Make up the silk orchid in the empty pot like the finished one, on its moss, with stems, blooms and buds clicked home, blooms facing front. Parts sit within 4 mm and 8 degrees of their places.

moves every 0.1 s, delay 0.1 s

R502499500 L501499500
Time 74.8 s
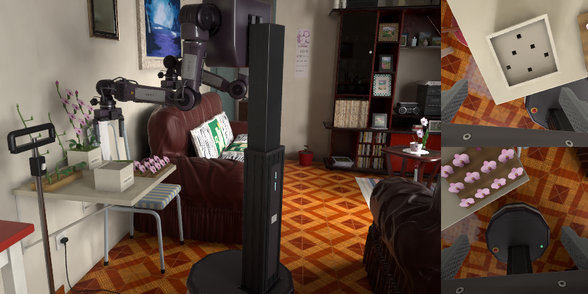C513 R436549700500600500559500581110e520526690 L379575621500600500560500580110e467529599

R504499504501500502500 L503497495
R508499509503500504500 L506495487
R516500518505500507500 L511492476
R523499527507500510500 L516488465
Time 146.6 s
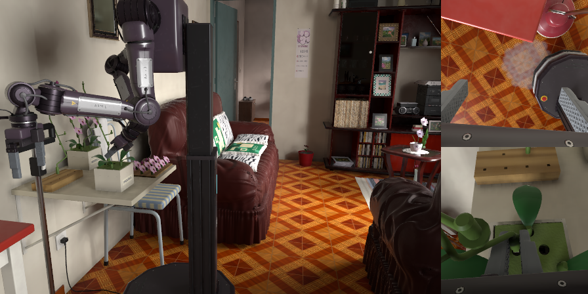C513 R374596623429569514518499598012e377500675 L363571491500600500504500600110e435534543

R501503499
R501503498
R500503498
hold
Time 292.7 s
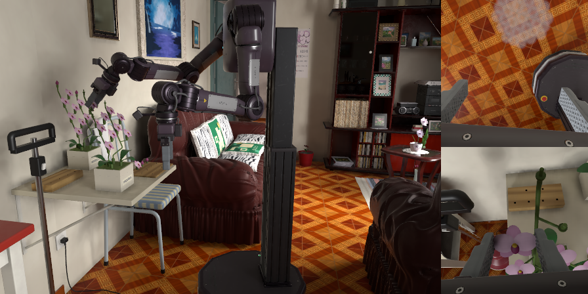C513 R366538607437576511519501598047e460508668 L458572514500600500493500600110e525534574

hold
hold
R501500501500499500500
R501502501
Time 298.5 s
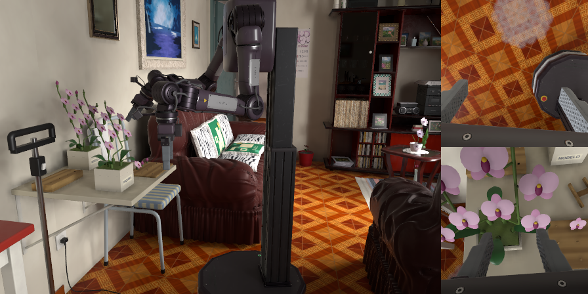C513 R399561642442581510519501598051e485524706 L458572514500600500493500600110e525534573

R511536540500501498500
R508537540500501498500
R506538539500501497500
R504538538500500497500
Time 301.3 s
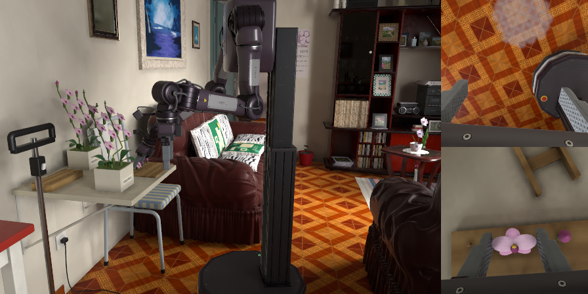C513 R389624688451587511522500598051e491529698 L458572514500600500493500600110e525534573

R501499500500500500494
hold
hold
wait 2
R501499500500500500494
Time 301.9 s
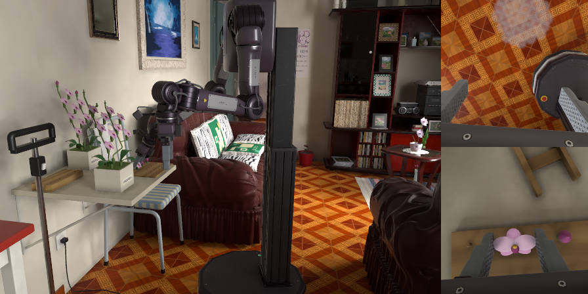C513 R389624688451587511522500598046e491529698 L458572514500600500493500600110e525534573

hold
R501500501500500500494
hold
R501500501500500500494
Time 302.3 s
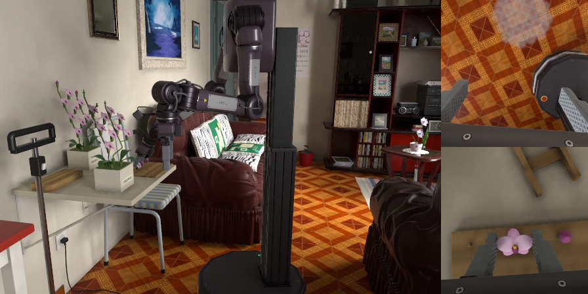C513 R389624688451587511521500598039e491529698 L458572514500600500493500600110e525534573

hold
hold
R501500501500500500504
R501500501500500500504
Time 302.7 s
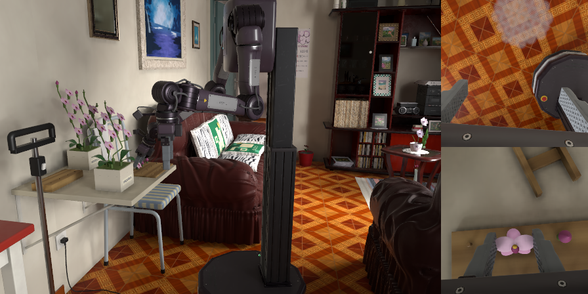C513 R389624688451587511521500598042e491529698 L458572514500600500493500600110e525534573

R501500501500500500504
R501500500500500500504
hold
R501500500500500500504
hold
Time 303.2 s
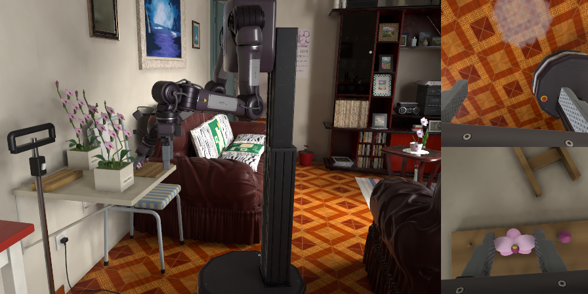C513 R389624688451587511521500598046e491529698 L458572514500600500493500600110e525534573

R501500500500500500504
hold
R501500500500500500504
R501498501
R501492501
R499483500
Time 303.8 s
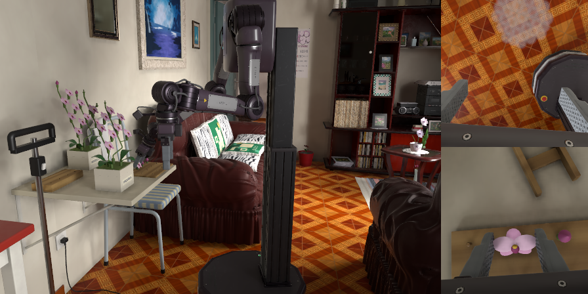C513 R389623688451587511522500598047e492529699 L458572514500600500493500600110e525534573

R496470499
R493460499
R488453497
R486451496
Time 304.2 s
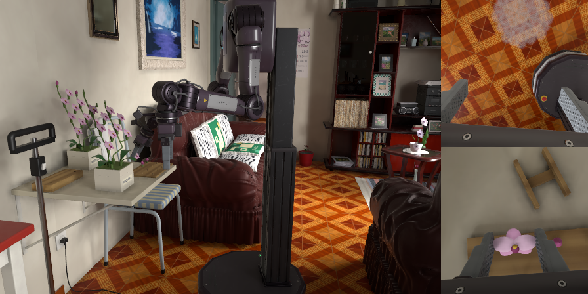C513 R386607687451587511521500598047e495529702 L458572514500600500493500600110e525534573

R484449494
R484449492e489496500
R484449490e486496498
R484450489e484496494
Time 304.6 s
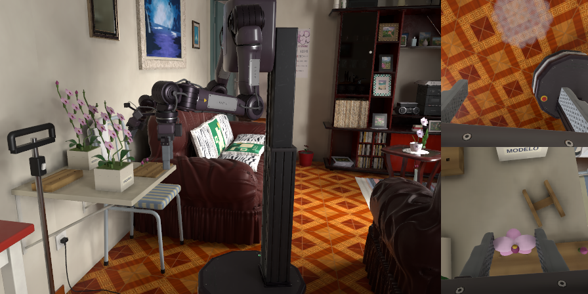C513 R378584684451587511521500598047e492528703 L458572514500600500493500600110e525534573

R485451487e482496490
R486451485e480495488
R486452483e478493487
R487452480e476491487
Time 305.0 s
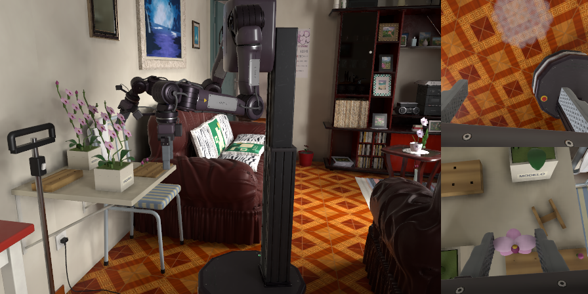C513 R371563677451587511521500598047e484526698 L458572514500600500493500600110e525534573

R488453478e475490486
R489454476e474488484
R490455473e473486484
R491457469e473484483
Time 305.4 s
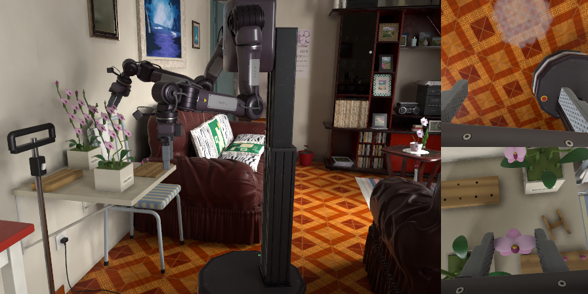C513 R366543666451587511521500598047e474521692 L458572514500600500493500600110e525534573

R493460466499499500500e474483481
R495463463
R497468460500500500500
R500473455
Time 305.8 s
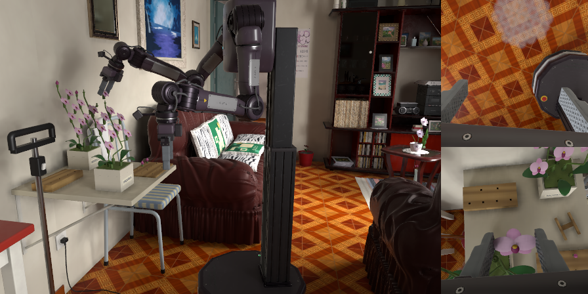C513 R363527649451587511521500598047e463514683 L458572514500600500493500600110e525534573

R503481452
R506489451
R508503456
R508514465
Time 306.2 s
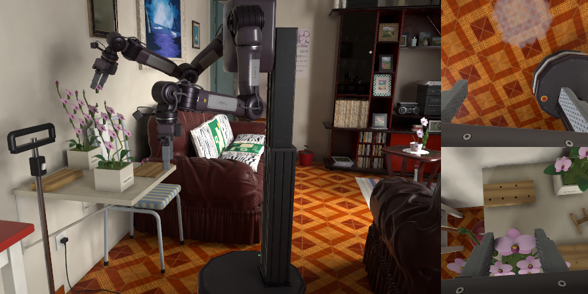C513 R365522628451587511521499598047e458507674 L458572514500600500493500600110e525534573

R505518481
R503517495
R502511501
R501503502
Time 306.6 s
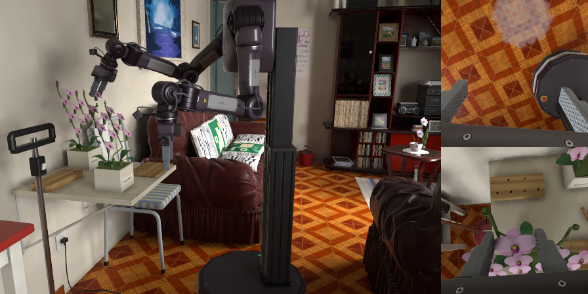C513 R366529622451587511521500598047e459508673 L458572514500600500493500600110e525534573

hold
hold
R502500500
R503501501
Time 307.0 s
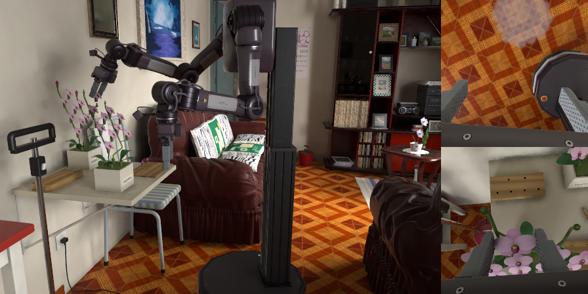C513 R366530622451587511521500598047e459508673 L458572514500600500493500600110e525534573

R503503502
R502504502
R501505501
R501505501
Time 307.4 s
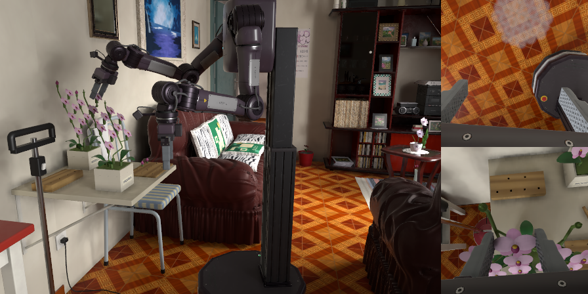C513 R366532622451587511521500598047e460509673 L458572514500600500493500600110e525534573

R501503501
hold
hold
R501502501
R501506501500500499500
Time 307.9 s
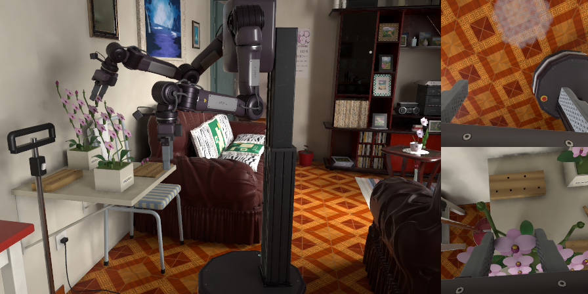C513 R366533622451587511521500598047e460509673 L458572514500600500493500600110e525534573

R501508501
R500511502
R500514502499500498500
R500516502
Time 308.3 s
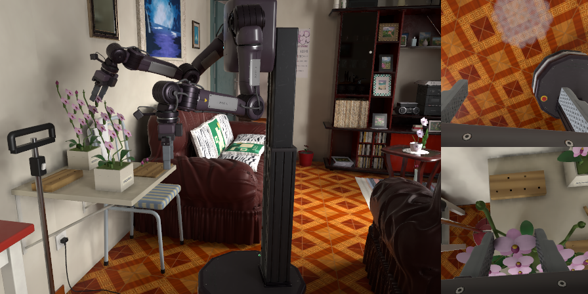C513 R366533622451587511521500598047e460509673 L459571514500600500493500600110e525534573

R500516501
R500514502
R501506501500499498500
R502498501500499499500
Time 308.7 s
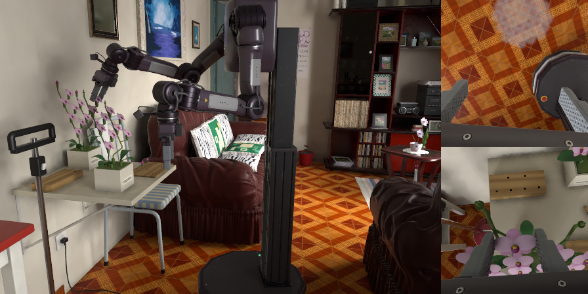C513 R366533622451587511521500598047e459508673 L459572514500600500493500600110e525534573

R502497501
R502496501
hold
R502496500500500501500
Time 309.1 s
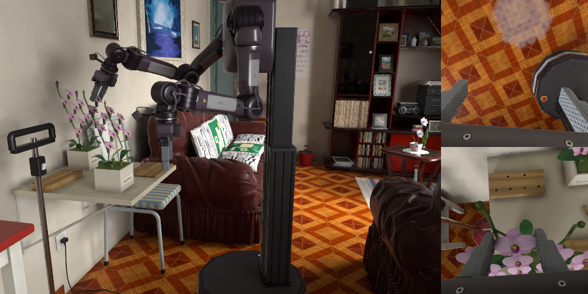C513 R366533622452587511521500598047e460509673 L458572514500600500493500600110e525534573

hold
hold
R502499501500500500500
hold
hold
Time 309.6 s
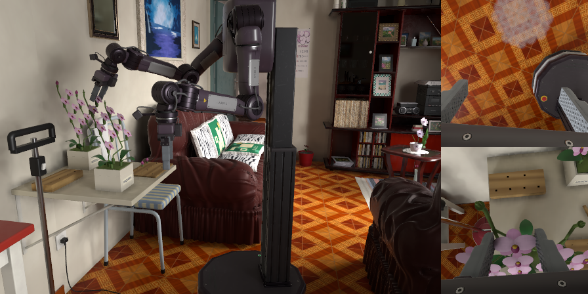C513 R366533622452587511521499598047e460509673 L458572514500600500493500600110e525534574

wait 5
R501499501500500500510
R501499501500500500504
hold
hold
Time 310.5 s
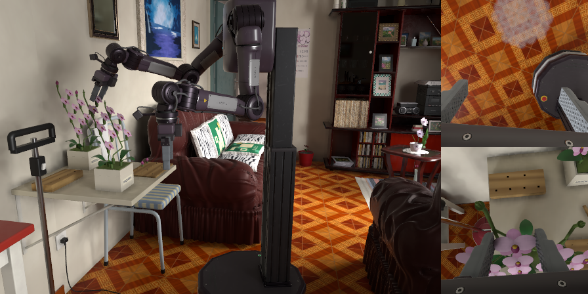C513 R366533622452587511521499598047e460509673 L458572514500600500493500600110e525534573

hold
hold
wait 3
R502500502
hold
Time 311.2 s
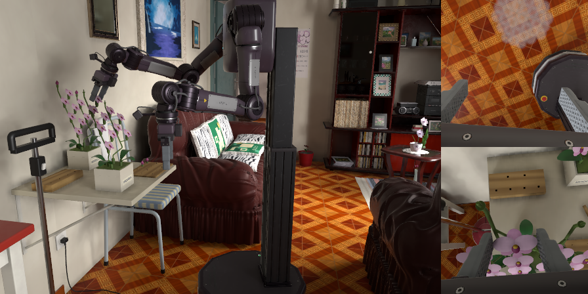C513 R366533622452587511521499598051e460509673 L458572514500600500493500600110e525534573

R502499502
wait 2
R501498501
R505490500
R510482499
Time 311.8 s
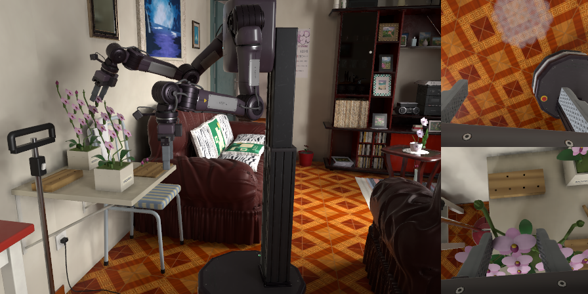C513 R367533622452587511521499598051e460509673 L458572514500600500493500600110e525534573

R515479499
R519482501500500501473
R526496507
R533513515
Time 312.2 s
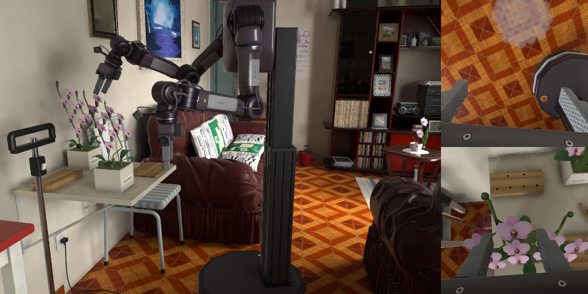C513 R373525622451587511521500598051e462512676 L458572514500600500493500600110e525534573

R534526522
R531532526
R528536529
R524538530
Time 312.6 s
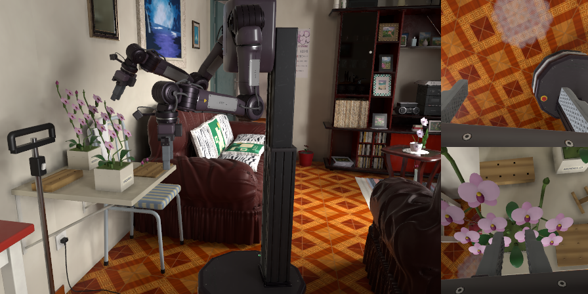C513 R387537631451587511521500598024e475522689 L458572514500600500493500600110e525534573

R521538532
R519538533
R517537535
R515537536
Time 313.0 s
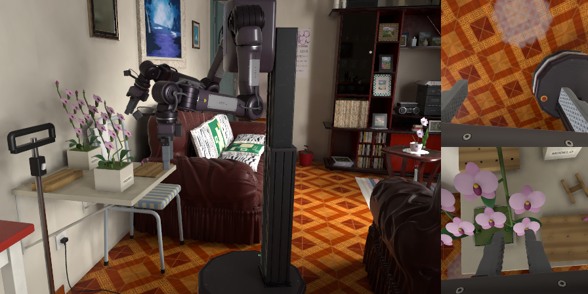C513 R396554645451587511521500598024e488527703 L458572514500600500493500600110e525534573

R513537537
R512537537
R510537537
R508537538
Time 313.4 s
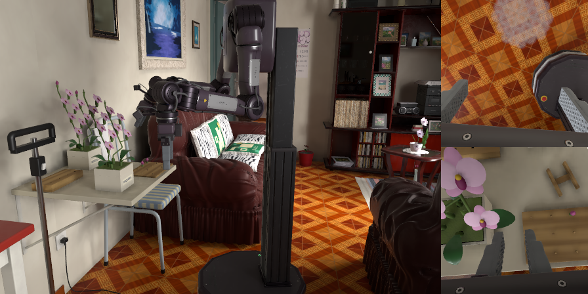C513 R402571661451587511521500598024e501527712 L458572514500600500493500600110e525534573

R507536538e520498513
R506536539e516497512
R503536539e513497509
R502535539499500500500e508497507
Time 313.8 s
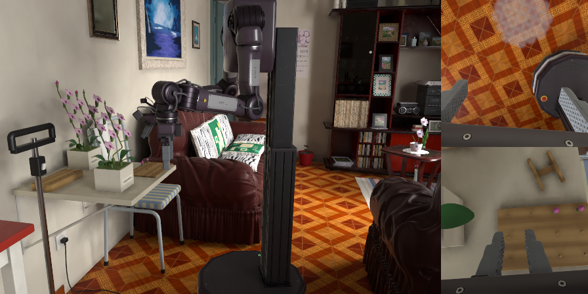C513 R404588678451587511521500598024e509526717 L458572514500600500493500600110e525534573

R500535539
R498536538
R494536533
R491534527
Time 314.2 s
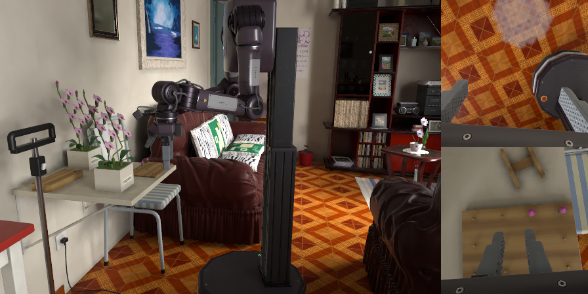C513 R403604695452587510521500598024e509525719 L458572514500600500493500600110e525534573

R491527516
R492518506
R495508501
hold
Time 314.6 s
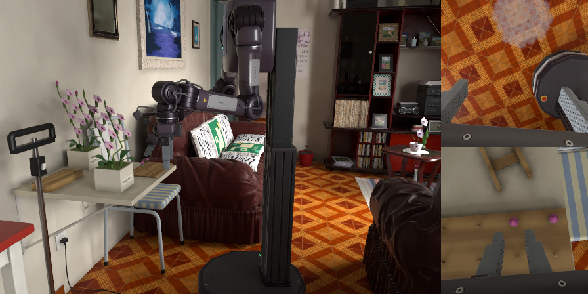C513 R399615702452587510521500598024e504526716 L458572514500600500493500600110e525534573

hold
hold
hold
hold
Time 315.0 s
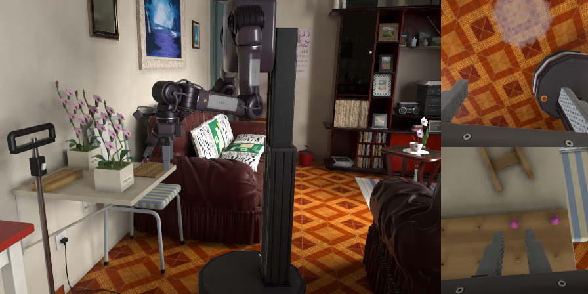C513 R399615701451587510521500598024e504526716 L458572514500600500493500600110e525534573

hold
R501499498
hold
hold
hold
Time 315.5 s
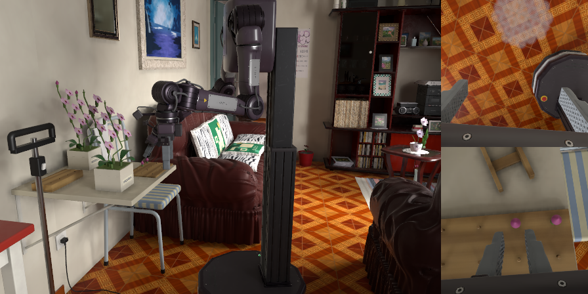C513 R399615701451587510521500598024e504526716 L458572514500600500493500600110e525534573

R497506502
R493512503
R491515503500501501500
R491515503
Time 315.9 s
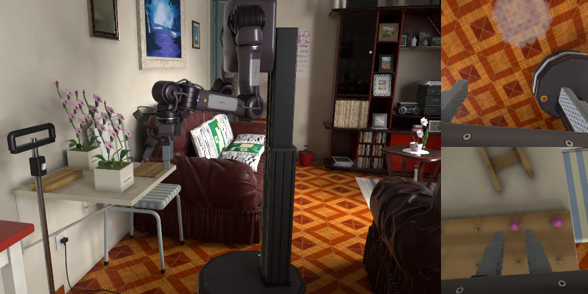C513 R396619702451587510521500598024e499527713 L458572514500600500493500600110e525534573

R493514502
R494511502
R495510501
R496508501
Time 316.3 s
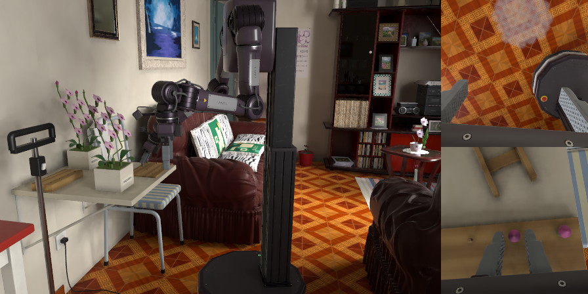C513 R393625703451587511522500598024e493527709 L458572514500600500493500600110e525534573

hold
R500500500
R501499501
R501499501501500500494
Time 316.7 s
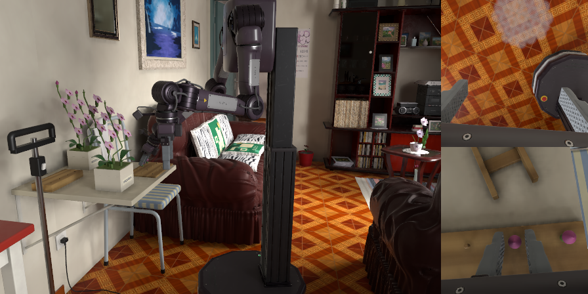C513 R392627703451586511522500598024e492527708 L458572514500600500493500600110e525534573

hold
hold
hold
hold
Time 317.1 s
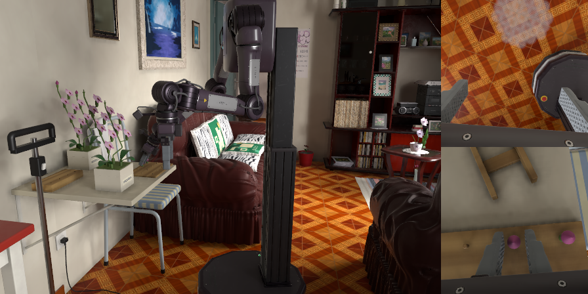C513 R392627703451586511522499598018e492527708 L458572514500600500493500600110e525534573

R501499500500500500494
hold
R501499500500500500495
hold
R501499500499500500496
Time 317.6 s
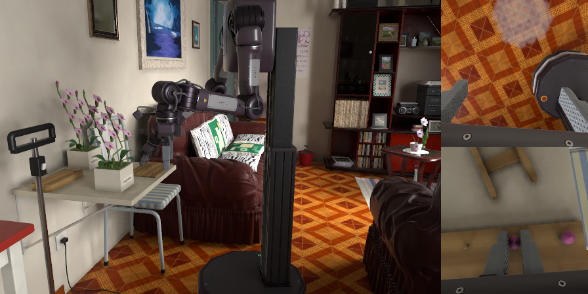C513 R392627703451587511522499598014e492527708 L458572514500600500493500600110e525534573

R501499500499500500504
hold
hold
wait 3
R501492500
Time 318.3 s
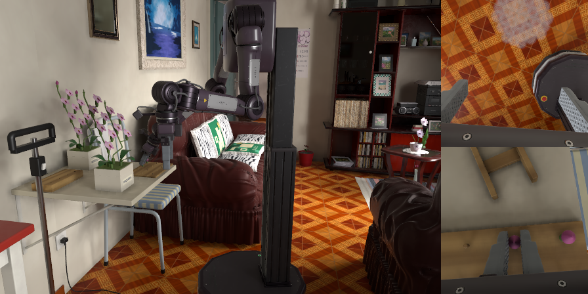C513 R392627703451587511522500598013e492527708 L458572514500600500493500600110e525534573

R500483499
R499472496
R498463491
R495456486e507497511
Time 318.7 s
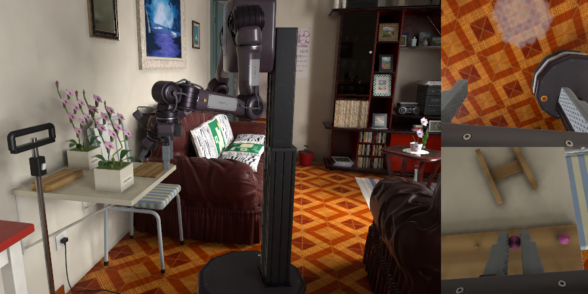C513 R391616701451587511522500598013e497526712 L458572514500600500493500600110e525534573

R492454481
R491454478
R491454477
R490454477
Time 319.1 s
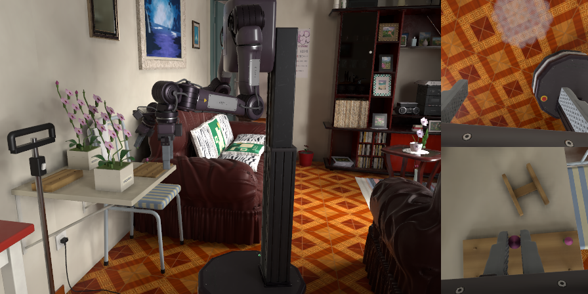C513 R387595692451587511522500598013e498526713 L458572514500600500493500600110e525534573

R490455476501499501500
R490456476
R490456475500500500500
R490456475
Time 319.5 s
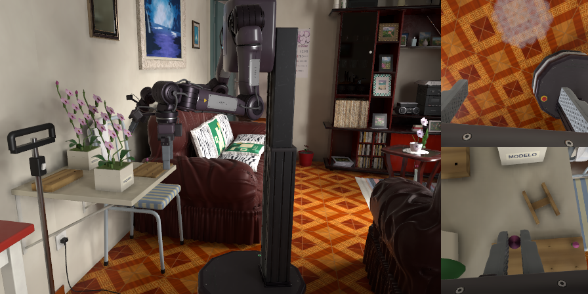C513 R382576681451586511521500598013e493527709 L458572514500600500493500600110e525534573

R490456474
R489457474
R489457474
R490457473
